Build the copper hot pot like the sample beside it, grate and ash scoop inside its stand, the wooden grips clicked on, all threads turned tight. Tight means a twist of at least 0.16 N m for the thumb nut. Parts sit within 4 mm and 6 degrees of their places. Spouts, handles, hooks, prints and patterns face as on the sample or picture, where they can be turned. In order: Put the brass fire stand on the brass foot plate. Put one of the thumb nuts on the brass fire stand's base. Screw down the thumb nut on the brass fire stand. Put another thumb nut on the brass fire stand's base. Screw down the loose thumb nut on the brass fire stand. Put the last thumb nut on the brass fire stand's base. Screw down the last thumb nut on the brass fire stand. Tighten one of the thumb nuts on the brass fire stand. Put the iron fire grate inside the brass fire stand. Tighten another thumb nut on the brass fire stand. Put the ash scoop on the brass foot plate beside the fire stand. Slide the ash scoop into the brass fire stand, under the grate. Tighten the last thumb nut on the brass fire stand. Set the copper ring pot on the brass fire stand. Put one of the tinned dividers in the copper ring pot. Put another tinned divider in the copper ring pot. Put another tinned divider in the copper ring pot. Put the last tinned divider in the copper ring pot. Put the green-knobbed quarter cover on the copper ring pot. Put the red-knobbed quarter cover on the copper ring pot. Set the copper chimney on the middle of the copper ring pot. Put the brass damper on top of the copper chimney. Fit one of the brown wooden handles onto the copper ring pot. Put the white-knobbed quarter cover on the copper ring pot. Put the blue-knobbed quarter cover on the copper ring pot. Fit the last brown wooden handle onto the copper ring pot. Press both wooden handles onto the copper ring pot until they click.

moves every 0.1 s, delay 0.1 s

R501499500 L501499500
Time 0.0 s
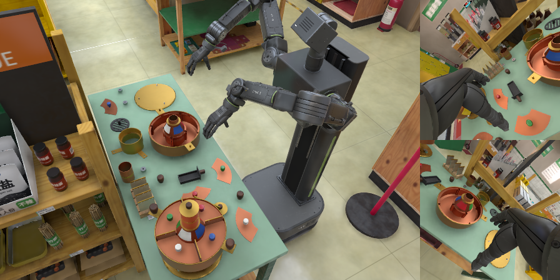C548 R497726570500600499410500456081t513490603i518589604m503590605r489590602l476588586e574660626 L515727473500600500589500545081t513510603i518411604m503410605r489410602l476412586e584659428

B501498499
B503492497
L501500500 B505484494
R500501501 B508475490
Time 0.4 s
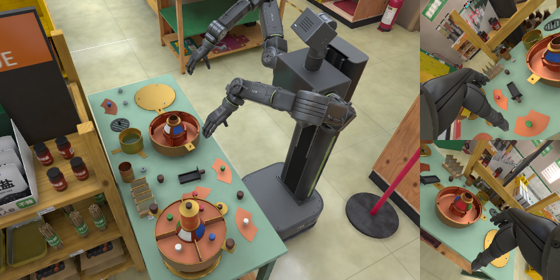C548 R496725572500600500410500456081t513490603i518589604m503590605r489590602l476588586e572660629 L513727475500600500590500544081t513510603i518411604m503410605r489410602l476412586e580659431

B510467487
B513459484
R500500502 B515453482
B517447480
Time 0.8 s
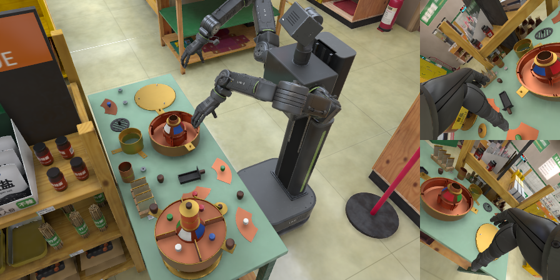C548 R488726587500600500408500460081t513490603i518589604m503590605r489590602l476588586e567660638 L501727489500600500591500541081t513510603i518411604m503410605r489410602l476412586e570659440

B518442478
B519438476
B519435475
B520433474
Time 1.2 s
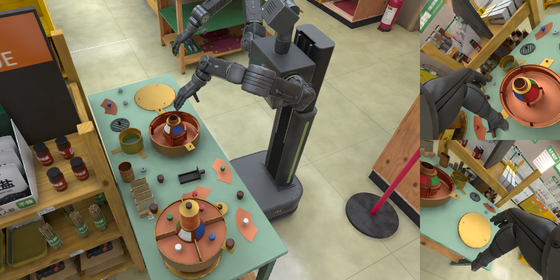C548 R474726615500600499406500466081t513490603i518589604m503590605r489590602l476588586e558660659 L482727516500600500594500535081t513510603i518411604m503410605r489410602l476412586e548659462

B520433474
B520433474
B520435475
B520437476
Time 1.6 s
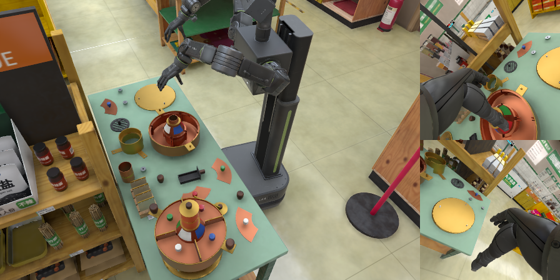C548 R462726647500600499404500473081t513490603i518589604m503590605r489590602l476588586e549660685 L462727548500600500596500528081t513510603i518411604m503410605r489410602l476412586e524659489

B518442478
B517446479
B515452481
B513458484
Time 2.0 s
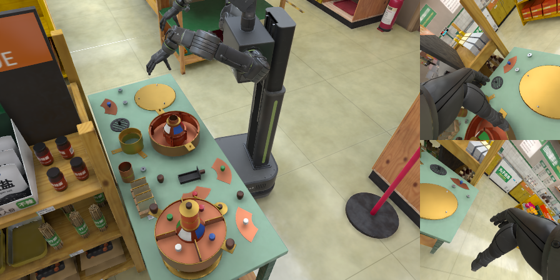C548 R453726675500600499402500479081t513490603i518589604m503590605r489590602l476588586e542660708 L447727576500600500598500522081t513510603i518411604m503410605r489410602l476412586e505659514

B511465487
B509473490
B506481492
B503490496
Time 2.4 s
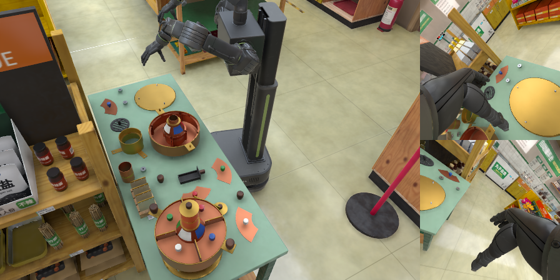C548 R449726692500600499402500483081t513490603i518589604m503590605r489590602l476588586e538660722 L439727593500600500598500518081t513510603i518411604m503410605r489410602l476412586e493659530

hold
hold
hold
hold
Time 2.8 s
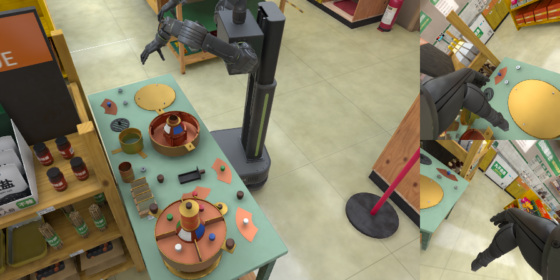C548 R449725693500600500401500483081t513490603i518589604m503590605r489590602l476588586e538660725 L438727594500600500598500518081t513510603i518411604m503410605r489410602l476412586e492659532

hold
hold
hold
L502499498
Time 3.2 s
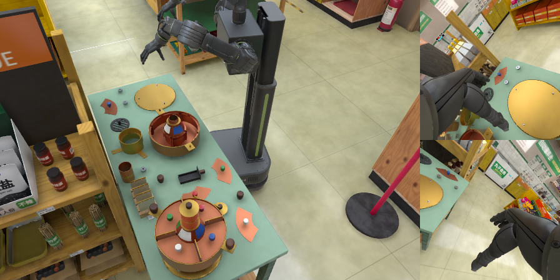C548 R448726693500600499401500483081t513490603i518589604m503590605r489590602l476588586e538660725 L438727595500600500598500518081t513510603i518411604m503410605r489410602l476412586e491659533

hold
hold
hold
hold
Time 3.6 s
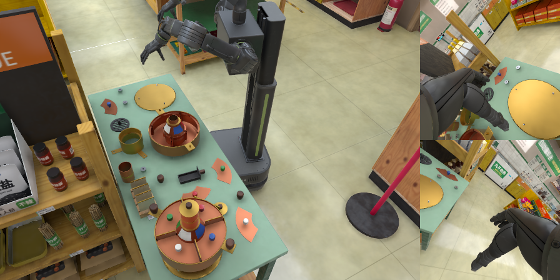C548 R449726693500600499401500483081t513490603i518589604m503590605r489590602l476588586e538660725 L438727595500600500598500518081t513510603i518411604m503410605r489410602l476412586e491659533

Li501500500r500507501l500501501
Lm501500500r500532497l501517506
Li502500500m502500500r501553476l505544499
Lr502545460l506552476
Lr501521460l504533460
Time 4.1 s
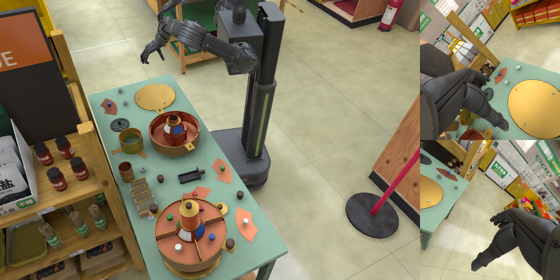C548 R449726693500600499401500483081t513490603i518589604m503590605r489590602l476588586e538660725 L438727595500600500598500518081t513510603i519411604m505410605r491456588l480446590e491659533

Lr501503477l501509469
Ll500500487
Ll500500496
L500501496t500495501i500508501m500506500r500500499l500500497
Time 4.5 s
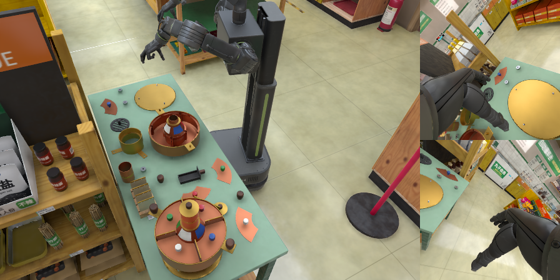C548 R449726693500600499401500483081t513490603i518589604m503590605r489590602l476588586e538660725 L438727595500600500598500518081t513511603i520411604m505410605r492466557l482467553e491659533

L498503491500498499500t500489501i500514501m500511500
L495507481500496498500t500489501i500513500m500512500
L491512469501494497500t500488500i500511500m500512500
L487518457501492497500t500488500i500512500m500512500
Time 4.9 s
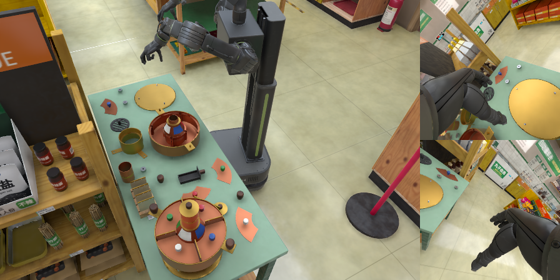C548 R449726693500600499401500483081t513490603i518589604m503590605r489590602l476588586e538660725 L437728593501600500598499519066t513501605i520424605m505421605r492466556l482467550e491660532

L484522447502491496500t500488500i500512500m500512500e504517472
L482524441501490496500t500488500i500512500m500512500e505518472
L481525438502489495500t500489500i500510500m500512500e505519473
L481525438501488495500t500490500i500505500m500505500
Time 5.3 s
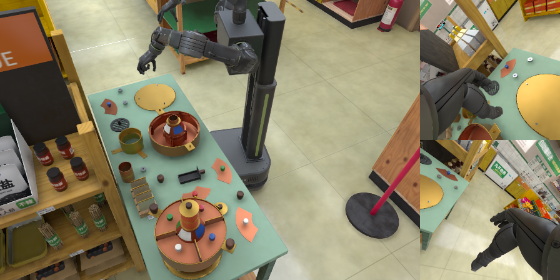C548 R449726693500600499401500483081t513490603i518589604m503590605r489590602l476588586e538660725 L432734578505600502596494528037t513487605i520439605m505436605r492466556l482467550e492665523

L480526437502488495500t500497500i500503500m500505500
L480526437502488495500t500496500m500504500
L480526437502489496500t500496499i500503499m500503499e503532476
L481526437502489496500t501485496i499508498m500507497r500500498l501500498
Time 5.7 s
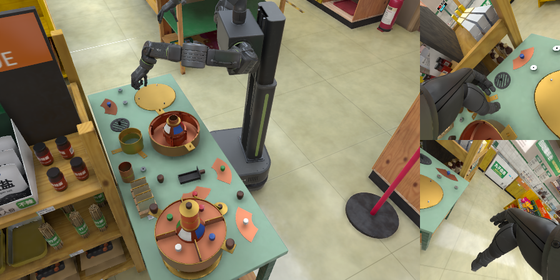C548 R449726693500600499401500483081t513490603i518589604m503590605r489590602l476588586e538660725 L425743558511599505591488540022t513479605i520445605m505444605r492466556l482467550e494672515

L481526437502488496500t500498500i500501500m500501500r500500499l501500500
L481526437502488496500t501493498i500503499m500504499r500500499l500500499
L481527438503488496500t499506502i501496501m500497502r500500501l500500501
L481527438503489496500m500497501
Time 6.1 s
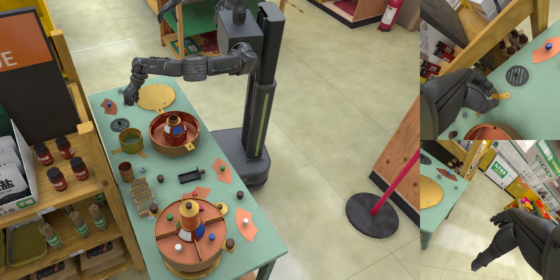C548 R449726693500600499401500483081t513490603i518589604m503590605r489590602l476588586e538660725 L418751538516598510584482551010t513471603i520449604m505448604r492466555l482467549e494682509

L481528438503489496500
L481528439503489497500e488526505
L482527442502489497500e485530509
L483525449502490498500e483530513
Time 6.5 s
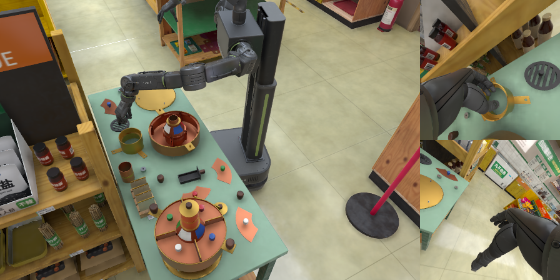C548 R449726693500600499401500483081t513490603i518589604m503590605r489590602l476588586e538660725 L411762516520597516575474561017t512475605i520446605m505445605r492466556l482467550e491693508

L486523457502492498500e483530516
L490520467501494499500
L493516478501496499500
L496511488
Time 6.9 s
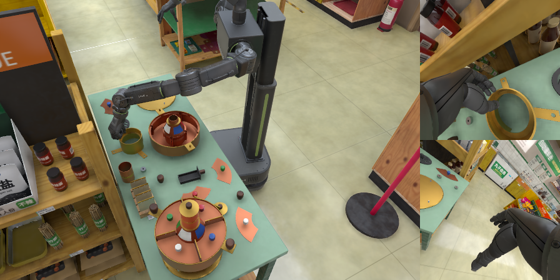C548 R449726693500600499401500483081t513490603i518589604m503590605r489590602l476588586e538660725 L407769503521596520569471567018t512475605i520446605m505445605r492466556l482467550e487700512

hold
L500502498
hold
hold
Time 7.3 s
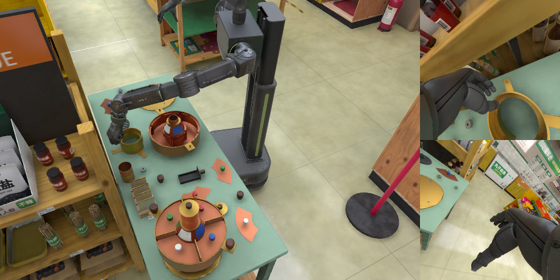C548 R449726693500600499401500483081t513490603i518589604m503590605r489590602l476588586e538660725 L405771500521595521567470568018t512475605i520446605m505445605r492466556l482467550e485704514

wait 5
L502502500
L502505500
L501512500500499501500
L501517501
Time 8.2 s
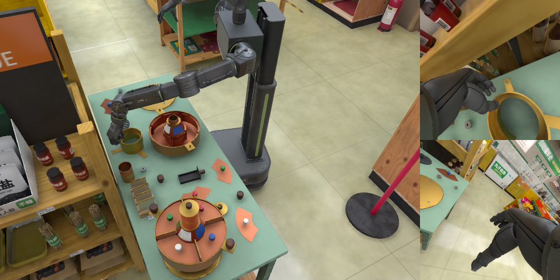C548 R449726693500600499401500483081t513490603i518589604m503590605r489590602l476588586e538660725 L405772500521596521567470568018t512475605i520446605m505445605r492466556l482467550e485704514

L501519501
L502519501
L501514501
L501511501
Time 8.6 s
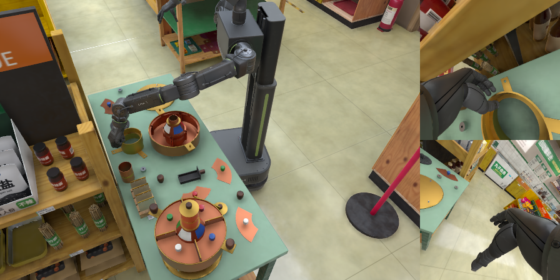C548 R449726693500600499401500483081t513490603i518589604m503590605r489590602l476588586e538660725 L405779500520596521567471568018t512475605i520446605m505445605r492466556l482467550e485708515

hold
hold
hold
hold
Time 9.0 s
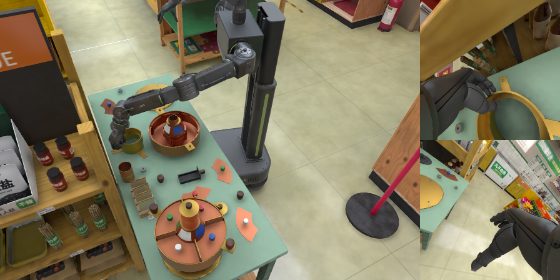C548 R449726693500600499401500483081t513490603i518589604m503590605r489590602l476588586e538660725 L405781501520596521567471568018t512475605i520446605m505445605r492466556l482467550e484709516

Lt500496500i500503500m500503500
Lt500493500i500505500m500505500
Li500505500m500505500
Lt500494500i500505500m500505500
Lt500494500i500505500m500505500
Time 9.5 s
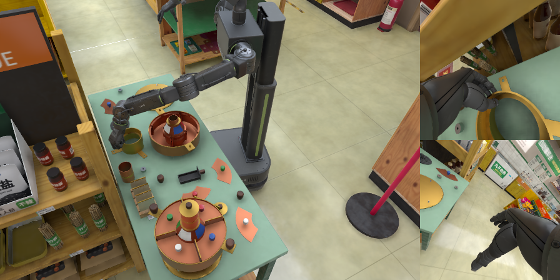C548 R449726693500600499401500483081t513490603i518589604m503590605r489590602l476588586e538660725 L405781501520596521567471568007t512469605i520451605m505450605r492466556l482467550e484709516

Lt500494500i500506500m500505500
Lt500499500i499506500m500505500
Lt501488496i498505498m500504498
L502500500t504471485i496513493m499512492r500500498l500500498
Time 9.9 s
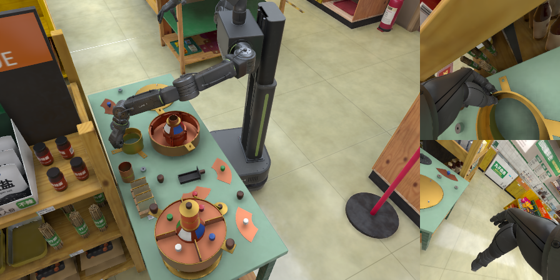C548 R449726693500600499401500483081t513490603i518589604m503590605r489590602l476588586e538660725 L405781501520596521567471568001t512468606i521454606m505454606r492466556l482467550e484709516

Lt507458471i495519488m498518487
Lt508457468i495522487m497521485r500500497l501500498
Lt507459469m497522485l501499498
Lr500500498
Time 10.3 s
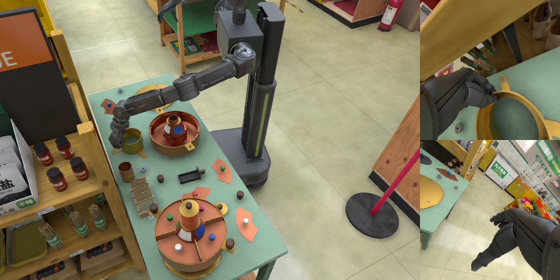C548 R449726693500600499401500483081t513490603i518589604m503590605r489590602l476588586e538660725 L405781501520596521567472569000t512464604i520455605m506454605r492466553l482467548e485709515

Lr500500498l500500498
hold
L503499500r500500498l500500498
hold
Lr500500498l500499498
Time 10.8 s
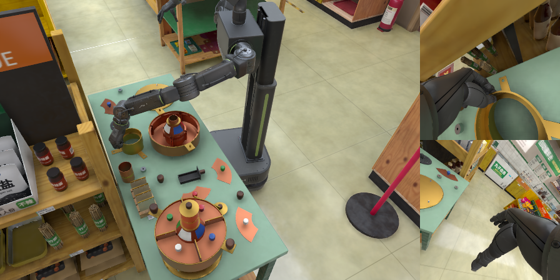C548 R449726693500600499401500483081t513490603i518589604m503590605r489590602l476588586e538660725 L405781501519596520567472569000t512464604i519455605m505454605r492466551l482467545e485709515

hold
hold
L502493500t508459470r500499499l500499499
L502487502
L498477508
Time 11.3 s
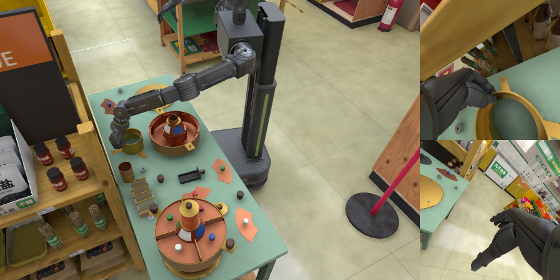C548 R449726693500600499401500483081t513490603i518589604m503590605r489590602l476588586e538660725 L405781501519596520567472569000t512464604i519455605m505453605r492466548l482465543e485709515

L494469518
L488467533r500499499
L483466547501501499500
L480472560501502499500e480487533
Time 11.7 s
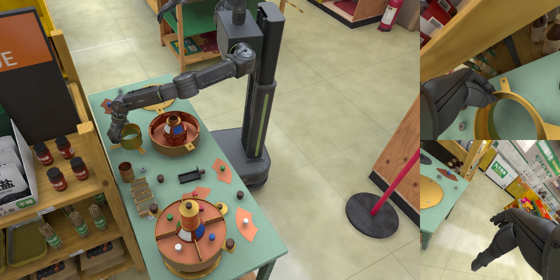C548 R449726693500600500401500483081t513490603i518589604m503590605r489590602l476588586e538660725 L403774505519596520567472569000t512464604i519455605m505453605r492465548l482465543e485705515

L480478567
L485485571500502499500
L490489574501502499500
L497492574501502499500
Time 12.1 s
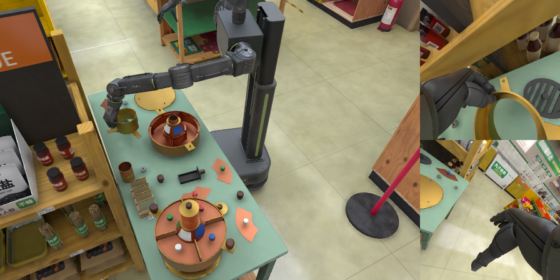C548 R448726693500600500401500483081t513490603i518589604m503590605r489590602l476588586e538660725 L397767525520596520568472567000t512464604i519455605m505454605r492465547l482465543e479701526

L502495575501502499500e489494530
L509497574501502499500e490490528
L515498574501502500500e492487525
L522499572501502500500
